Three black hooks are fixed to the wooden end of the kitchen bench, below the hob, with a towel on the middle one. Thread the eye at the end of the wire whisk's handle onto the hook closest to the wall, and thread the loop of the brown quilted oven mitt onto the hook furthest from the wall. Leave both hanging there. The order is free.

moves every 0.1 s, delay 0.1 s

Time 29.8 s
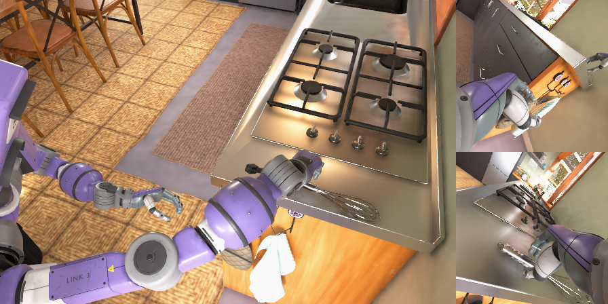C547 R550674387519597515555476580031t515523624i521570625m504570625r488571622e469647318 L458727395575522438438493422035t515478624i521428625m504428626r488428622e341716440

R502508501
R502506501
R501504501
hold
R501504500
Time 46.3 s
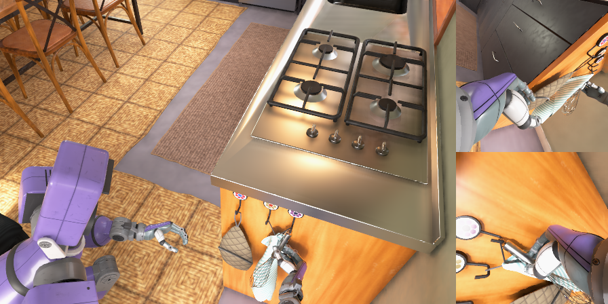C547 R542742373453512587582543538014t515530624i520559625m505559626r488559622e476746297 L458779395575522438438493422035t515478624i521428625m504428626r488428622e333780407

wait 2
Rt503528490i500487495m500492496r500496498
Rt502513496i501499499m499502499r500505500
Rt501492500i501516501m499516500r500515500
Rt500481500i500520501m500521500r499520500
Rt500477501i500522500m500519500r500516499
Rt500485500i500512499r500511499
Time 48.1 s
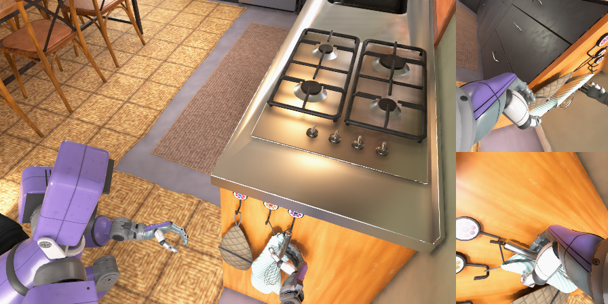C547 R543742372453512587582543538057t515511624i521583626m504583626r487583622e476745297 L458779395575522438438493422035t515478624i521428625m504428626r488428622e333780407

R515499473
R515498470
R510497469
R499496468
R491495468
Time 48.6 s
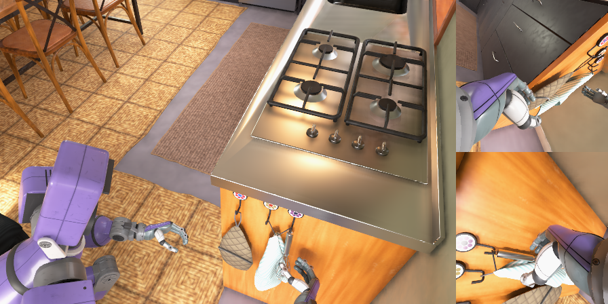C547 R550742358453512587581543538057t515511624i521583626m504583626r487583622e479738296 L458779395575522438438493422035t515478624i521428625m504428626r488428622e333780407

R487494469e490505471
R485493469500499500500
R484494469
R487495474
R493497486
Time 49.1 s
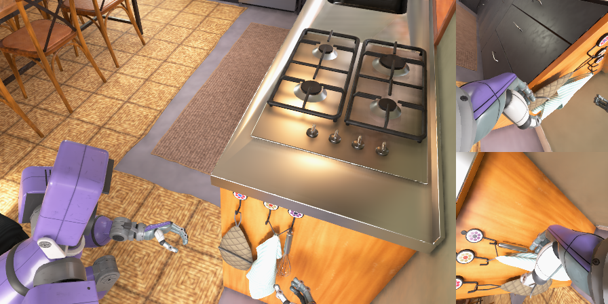C547 R543738341453512587582543538057t515511624i521583626m504583626r487583622e473741281 L458779395575522438438493422035t515478624i521428625m504428626r488428622e333780407

hold
hold
hold
hold
hold
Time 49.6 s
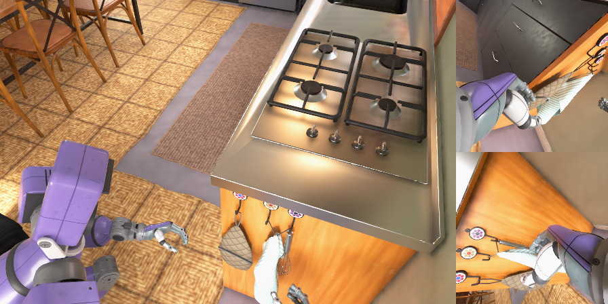C547 R541738337452512587581543539057t515511624i521583626m504583626r487583622e472741279 L458779395575522438438493422035t515478624i521428625m504428626r488428622e333780407

hold
hold
hold
hold
hold
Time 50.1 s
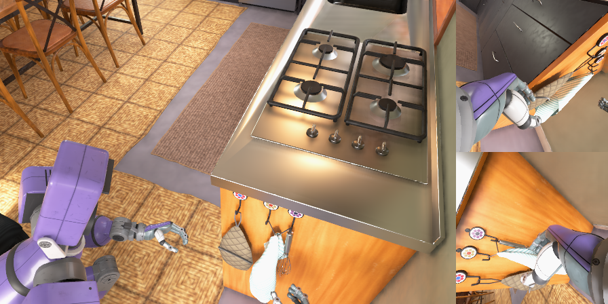C547 R541738337452512587581543539057t515511624i521583626m504583626r487583622e472741279 L458779395575522438438493422035t515478624i521428625m504428626r488428622e333780407

hold
hold
hold
hold
hold
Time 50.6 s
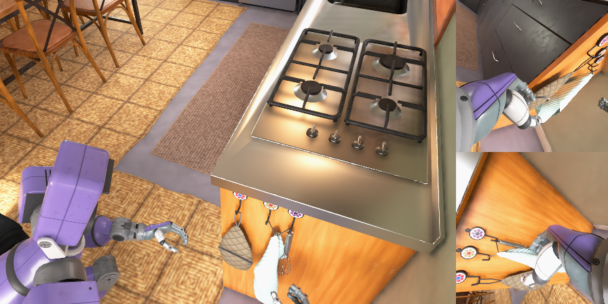C547 R541738337452512587581543539057t515511624i521583626m504583626r487583622e472741279 L458779395575522438438493422035t515478624i521428625m504428626r488428622e333780407

hold
hold
hold
hold
hold
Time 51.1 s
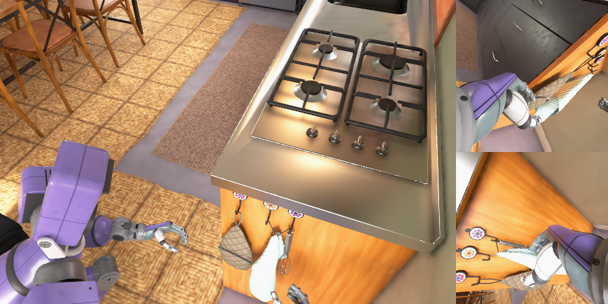C547 R541738337452512587581543539057t515511624i521583626m504583626r487583622e472741279 L458779395575522438438493422035t515478624i521428625m504428626r488428622e333780407

hold
hold
hold
hold
hold
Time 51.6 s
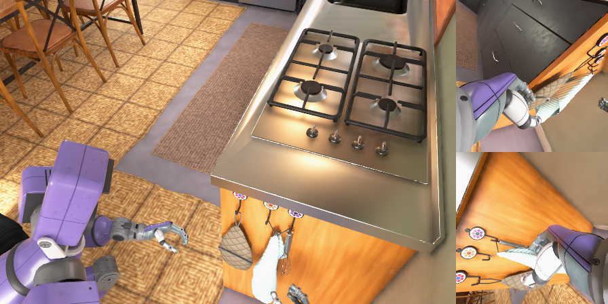C547 R541738337452512587581543539057t515511624i521583626m504583626r487583622e472741279 L458779395575522438438493422035t515478624i521428625m504428626r488428622e333780407

hold
hold
hold
hold
hold
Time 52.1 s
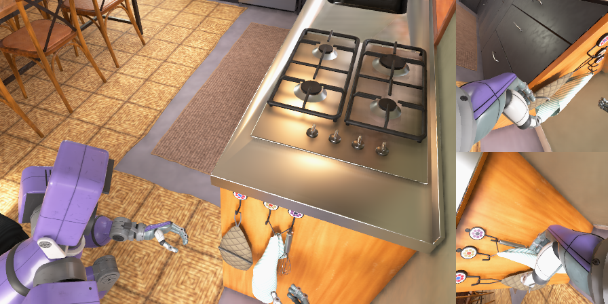C547 R541738337452512587581543539057t515511624i521583626m504583626r487583622e472741279 L458779395575522438438493422035t515478624i521428625m504428626r488428622e333780407

hold
hold
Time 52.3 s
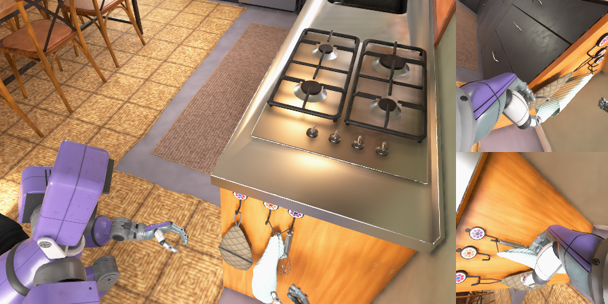C547 R541738337452512587581543539057t515511624i521583626m504583626r487583622e472741279 L458779395575522438438493422035t515478624i521428625m504428626r488428622e333780407

hold
hold
hold
hold
hold
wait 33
done
